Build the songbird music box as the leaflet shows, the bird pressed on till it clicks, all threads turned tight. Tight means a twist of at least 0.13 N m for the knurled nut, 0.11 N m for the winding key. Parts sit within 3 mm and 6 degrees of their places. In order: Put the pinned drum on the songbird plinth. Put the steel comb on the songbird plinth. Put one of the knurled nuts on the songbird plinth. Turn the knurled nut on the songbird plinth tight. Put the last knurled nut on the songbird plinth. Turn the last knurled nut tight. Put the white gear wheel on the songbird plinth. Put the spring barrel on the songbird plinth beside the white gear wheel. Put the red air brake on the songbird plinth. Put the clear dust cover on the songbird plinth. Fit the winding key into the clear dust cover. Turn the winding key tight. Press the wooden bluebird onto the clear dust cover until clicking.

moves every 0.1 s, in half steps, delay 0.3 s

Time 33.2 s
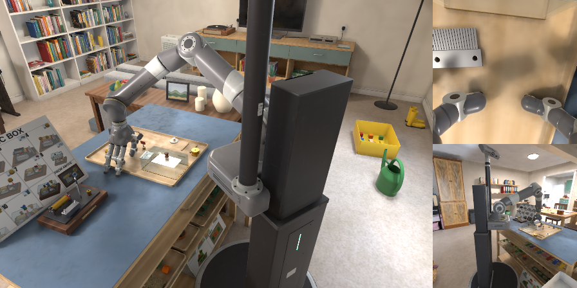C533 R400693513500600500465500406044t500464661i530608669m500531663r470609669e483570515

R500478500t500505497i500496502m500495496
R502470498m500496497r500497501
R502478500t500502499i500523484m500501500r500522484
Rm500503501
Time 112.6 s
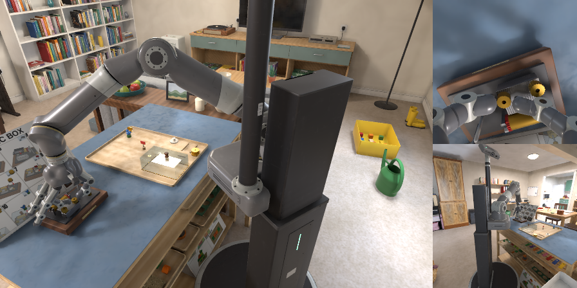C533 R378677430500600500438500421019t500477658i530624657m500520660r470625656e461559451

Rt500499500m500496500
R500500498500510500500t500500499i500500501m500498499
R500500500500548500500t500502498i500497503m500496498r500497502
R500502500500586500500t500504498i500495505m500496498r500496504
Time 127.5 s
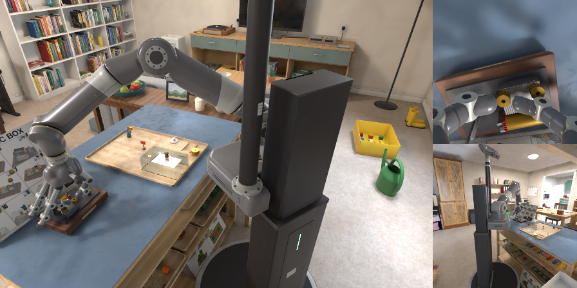C533 R378677430500600500446500416018t500478658i530622659m500520660r470625657e461559453

R498500500500510500500t500502498i500502498m500495497r500499501
R498502500500548500500i500499500r500497503
R500500500500586500500t500503498i500498501m500495498r500496504
R500500500500604500500i500499501r500495504
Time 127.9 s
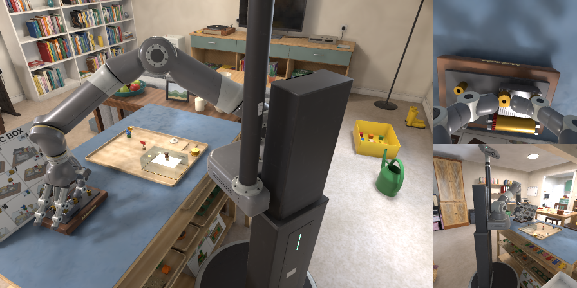C533 R378677430500600500472500404013t500480659i530622660m500517661r470625657e461559455

R500502500500606500500t500503499i500501499
R500502502500604500500
R500502502500604500500
R500502502500606500500i500498501r500503497
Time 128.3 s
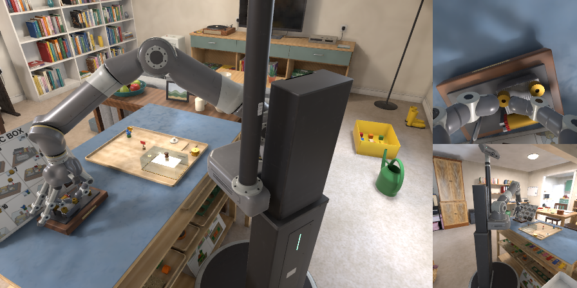C533 R378677430500600500425500433011t500481657i530616664m500515659r470620661e461559451

R502502502500606500500i500496503
R502502500500606500500
R502502500502598500500t500502499m500497499r500504497
R502502500502560500500t500501500i500501499m500499500r500502498
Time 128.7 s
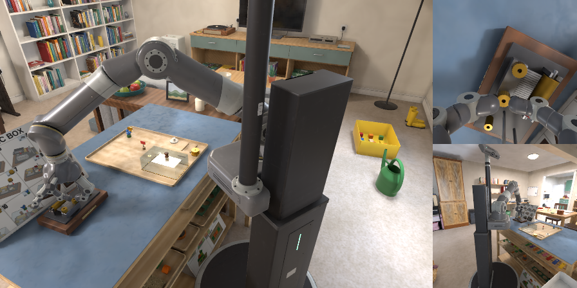C533 R378677430500600500400500508011t500481657i530618663m500515659r470614666e462558445

R502502500500520502500t500499500i500502498m500501500r500501499
Rt500497500m500502500
R500502500500490500500t500496500m500503500
R500502500500452500500t500497500
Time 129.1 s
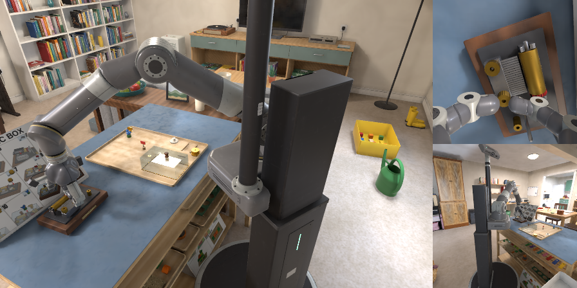C533 R378677430501600500427500568011t500481657i530614665m500515659r470614666e463558439

R500500500500414500500m500502500
R500498500500398500500i500501500m500502500r500505496
R500498498500394500500i500501499r500506496
R500500500500394500500i500504497r500510492
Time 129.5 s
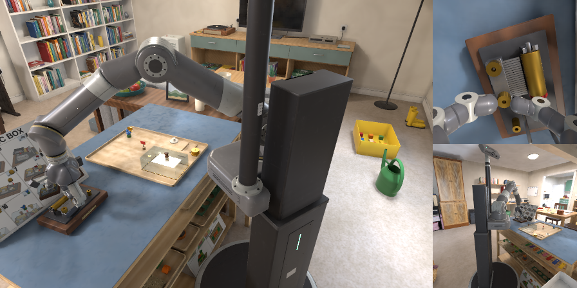C533 R378677430500600500418500557016t500478657i530616663m500517659r470610669e463558440

R500500500500396500500i500505496
R502500500500396498500i500506495m500501501r500505496
R502500500500394498500r500505496
R500500500500394500500i500502498r500505496
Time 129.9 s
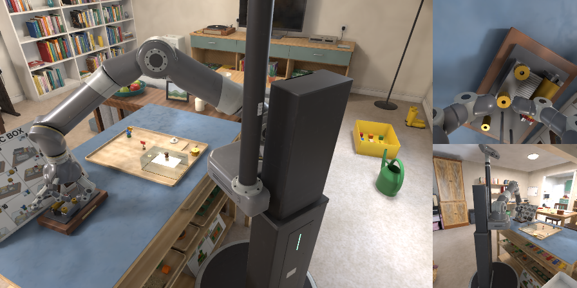C533 R378677430500600500402500481018t500478657i530618663m500519659r470612667e462558447

R500500500500404500500t500504500i500502498m500496500r500511491
R502500500500440500500t500505501m500495500
R500500500500478500500m500495500
Rt500499500m500495500
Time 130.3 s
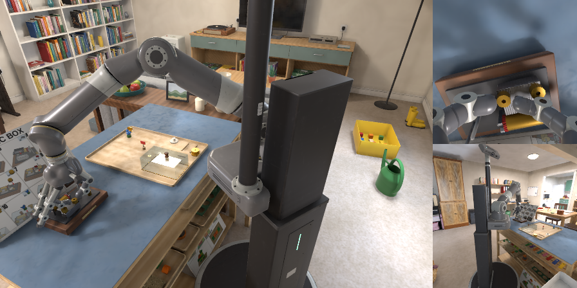C533 R378677430500600500446500416019t500477657i530623658m500520660r470615665e461559454

R500500498500510500500t500501498i500498502m500495497r500501499
R500502500500548500500t500502498i500495504r500498502
R500502502500586500500t500504498i500494505m500495497r500496503
R500500502500604500500i500493505r500496503
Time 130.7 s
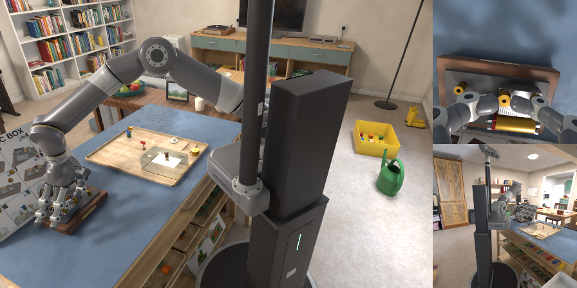C533 R378677430500600500472500404013t500480658i530625657m500516661r470624658e460560456

R500500500500606500500i500495504
R500500500500606500500i500496504r500501499e505494463
R500502500500606500500i500497503
R500502500500604500500
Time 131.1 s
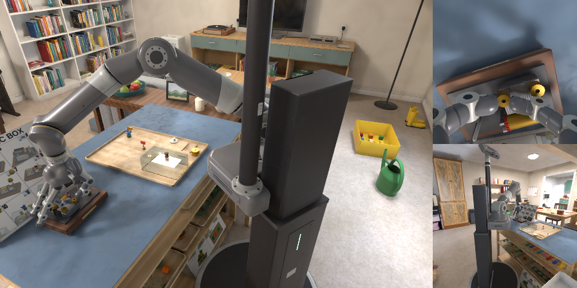C533 R378677430500600500426500433012t500480657i530619661m500515660r470618663e461559452

R502502502500604500500i500499500r500504497
R502502500502604500500i500499500
R502502500502598500500m500497499r500502498
R502502500500562502500t500501500m500499500r500499501
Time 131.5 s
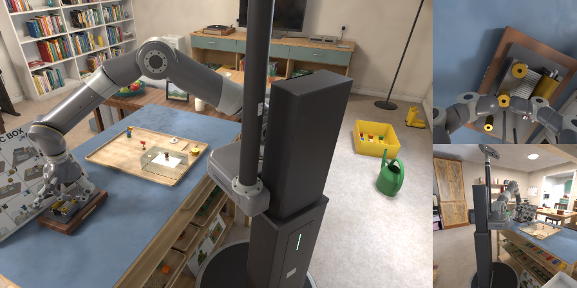C533 R378677430500600500400500508012t500480657i530615665m500515660r470615665e462558444

Rt500499500m500501500
Rt500497500i500501500m500502500r500497502
R500502500500490500500t500496500m500503500r500499501
R500500500500454500500t500498500
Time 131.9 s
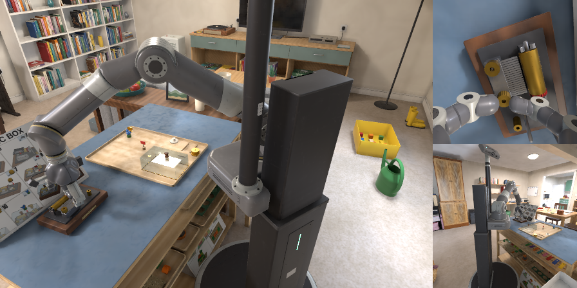C533 R378677430500600500427500569012t500481657i530614665m500516660r470617664e463558438

R500500500500414500500r500499501
R500498500500396500500r500499500
R500498500500394500500i500504497m500501500r500504497
R500498500500396500500i500507494r500507495
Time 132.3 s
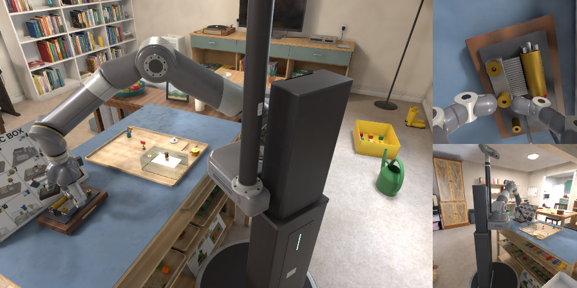C533 R378677430500600500418500557017t500478657i530615665m500518660r470615665e463558440

R500500500500396500500i500508494m500501500r500510492
R500500500500394500500i500506495r500508493
R502500500500394500500
R502500500502396500500t500500501i500502498r500503497
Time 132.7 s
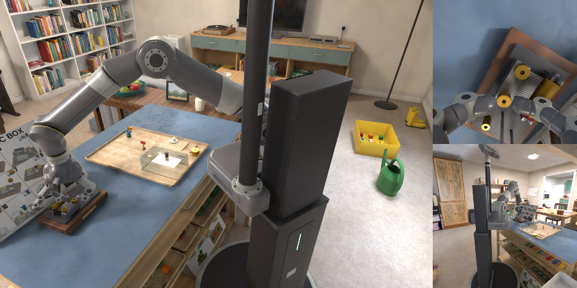C533 R378677430500600500402500481018t500478657i530618663m500519660r470616665e462558447

R500500500502404500500t500504501i500501499m500496500
R500500500500440498500t500505500m500495500
R500500500500478498500t500505500
R500500500500496500500t500501500m500495500
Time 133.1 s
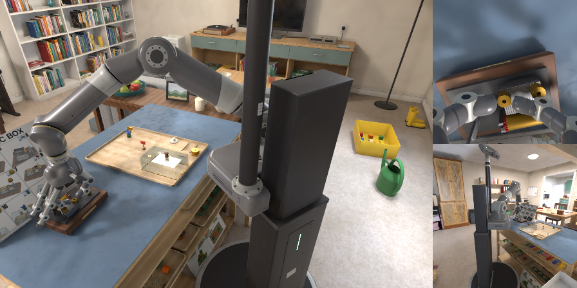C533 R378677430500600500446500416019t500478657i530624658m500520660r470621660e461559453

Rt500500499i500502498m500497498r500503497
Rt500502498i500499500m500496497r500501499
Rt500504498i500498502m500495497r500499501
R500500500500508500500i500498502r500499501
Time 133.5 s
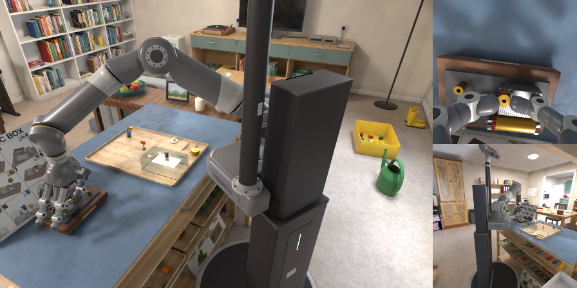C533 R378677430500600500472500404012t500481658i530623659m500516660r470621660e460560455

R500500500500546500500m500496499r500499501
R500500500500586500500t500503499i500499500
R500500500500602500500r500499501
R500500500500606500500
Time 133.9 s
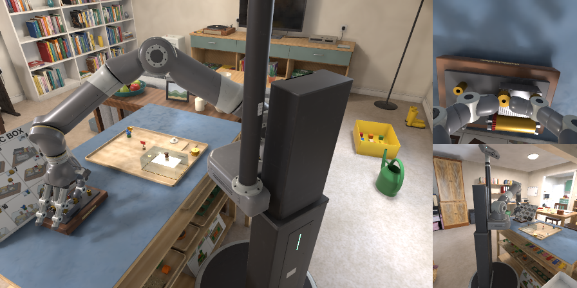C533 R378677430500600500469500405011t500481658i530619662m500515659r470620662e461560455

R500500500500606500500i500496503
R500500500500606500500
R500500500500606502500
R500502500500604502500
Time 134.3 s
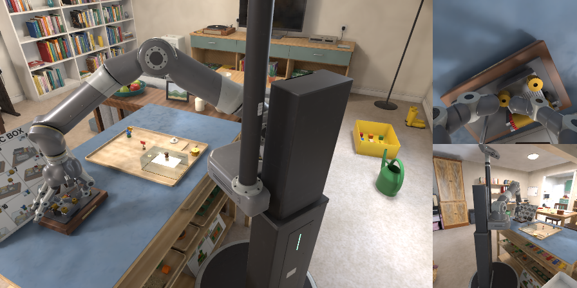C533 R378677430500600500414500449011t500481658i530617663m500515660r470619662e461559450

R502502500500604500500
R500500500500598500500t500502499m500497499
R500500500502562500500t500501500m500499500
R500500500500522500500t500499500m500501500
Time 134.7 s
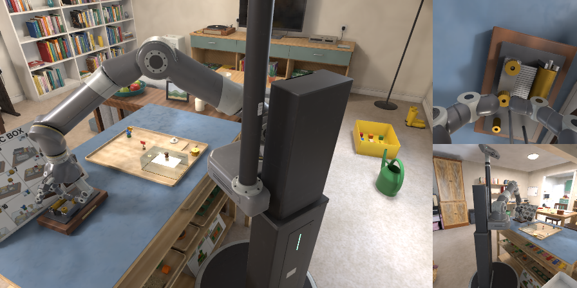C533 R378677430500600500404500528011t500481658i530614666m500515660r470619662e462558444

R500502500500502500500t500497500m500502500
R500502500500490500500t500496500m500504500
R500502500500452500500
R500500500500414500500
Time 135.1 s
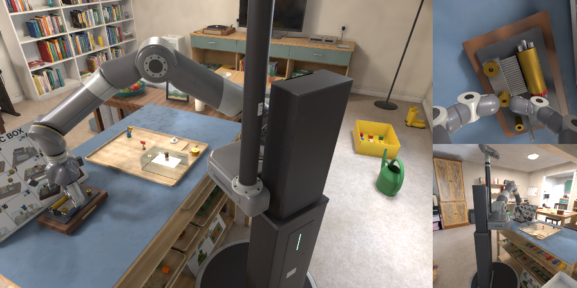C533 R378677430500600500428500570011t500481658i530614666m500515660r470619662e463558439

R500498500500398500500i500505496r500503498e497500523
R500498500500394500500i500508494m500501500r500504496
R502500500500394500500i500509493r500505496
R502500500500394500500i500507495r500505496
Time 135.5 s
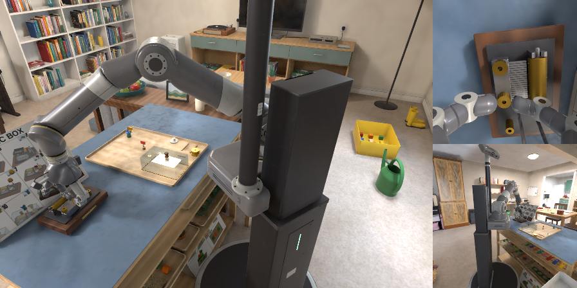C533 R378677430500600500409500541018t500478658i530614666m500519660r470619662e462558442

R500500500500396500500
R500500500500396500500i500502498
R500500500500396500500r500502498
R502500500500402500500t500504500m500496500
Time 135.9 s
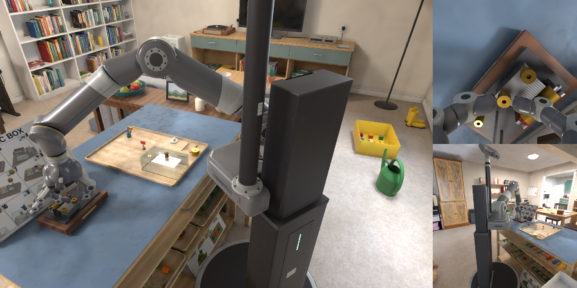C533 R378677430500600500408500461019t500477658i530622659m500520660r470621661e462558448

R502500500500440500500t500505500m500495500
R500500500500480498500m500495500
Rt500501500m500495500
R500500500500510500500t500501499i500502498m500496498r500498501
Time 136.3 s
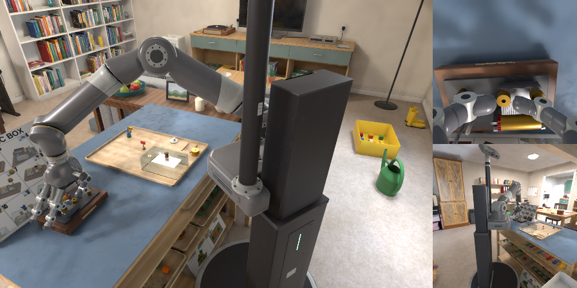C533 R378677430500600500462500407019t500478658i530622660m500519660r470624657e461559455

R500500500500546502500t500502498i500500499m500495497r500495505
R500500500500586500500t500504498i500499501m500495497r500493506
R500500500500604500500i500499501
R500502502500606500500r500495504
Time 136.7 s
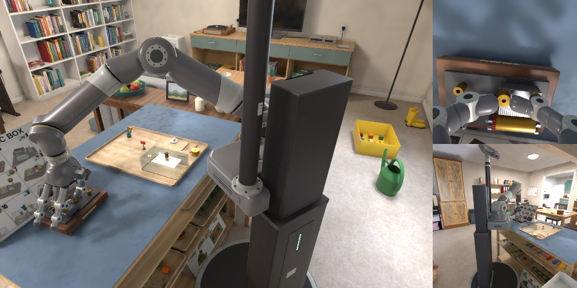C533 R378677430500600500469500405013t500480658i530621660m500516661r470624657e461560455

R500502502500606500500i500499500m500496499r500496503
R500502502500604500500t500504499i500498501m500494498r500495503
R500502502500604500500t500504498i500498502r500495504
R502502502500604500500t500505498i500493505m500493497r500494504
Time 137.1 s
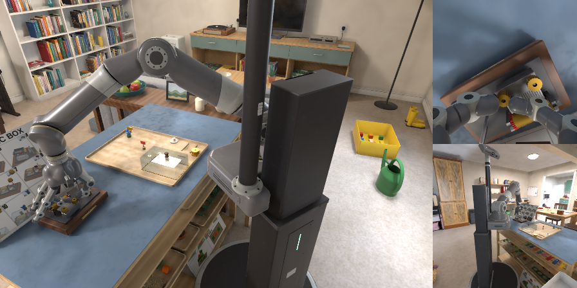C533 R378677430500600500413500450011t500481657i530619662m500515659r470618663e461558450

R502502502502604500500i500492506m500492496r500493504
R502502500502598500500t500504498i500496503m500493497r500497502
R502502500500562500500t500501499i500503498m500498499r500502499
R502502500500522500500t500499500i500506495m500501500r500505497
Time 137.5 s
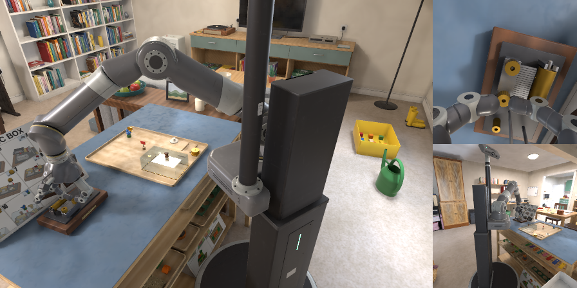C533 R378677430500600500404500528010t500481657i530616664m500515659r470612667e462558443

Rt500497500i500505496m500502500
R500502500500490500500t500496500m500504500
R500500500500452500500t500497500r500501499
R500500500500414500500
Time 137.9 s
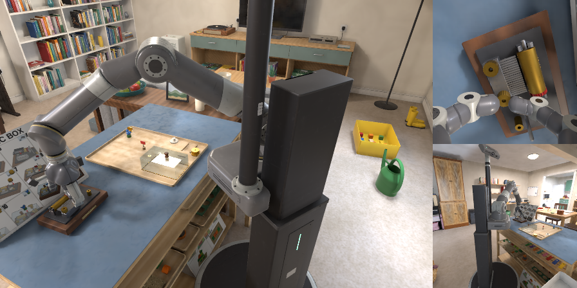C533 R378677430500600500428500570011t500481657i530614666m500515659r470611668e463558439

R500498500500396500500i500504497m500502500r500505496
R500498500500394500500i500506495r500508494
R500500500500394500500i500506495m500501501r500509493
R500500500500396500500i500505496r500508494
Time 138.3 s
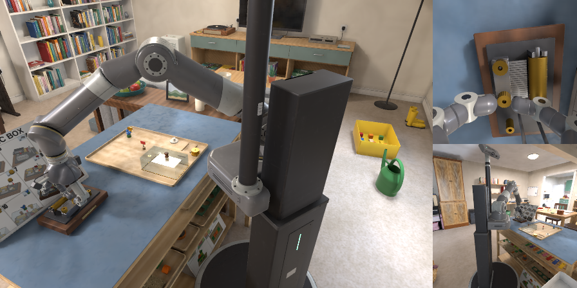C533 R378677430500600500409500541017t500478657i530617664m500518659r470613666e462558442

R500500500500396500500r500505496
R502500498500396498500
R502500498500396498500
R500500500500402500500t500504501m500495500r500501499
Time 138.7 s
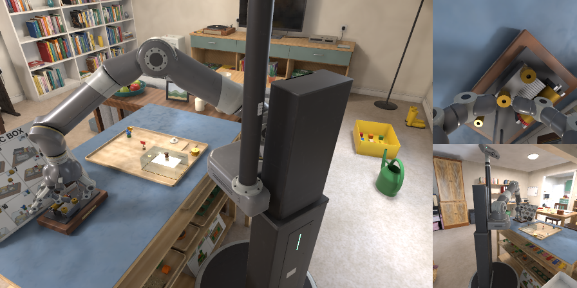C533 R378677430500600501408500462019t500478657i530623659m500520660r470622660e461558449

R500500502500438500500t500505501
R502500500m500495500
R500500500500498500500t500499500m500499500
R500500500500510500500t500502498i500499501m500495497r500500499
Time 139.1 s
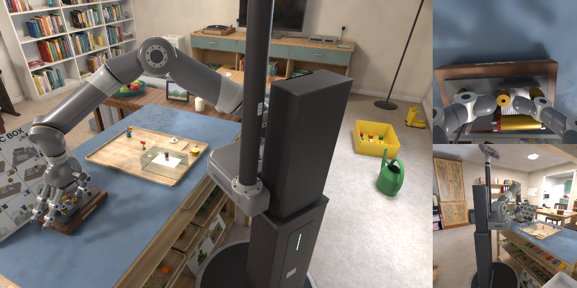C533 R378677430500600501462500407018t500478657i530624657m500519660r470623659e461560455

R500500500500548500500i500497503r500498501
R500500500500586500500t500503498i500496504m500494497r500498502
R500500500500602500500i500496504m500495498r500499500
R500502500500606500500t500503499i500496503r500501499
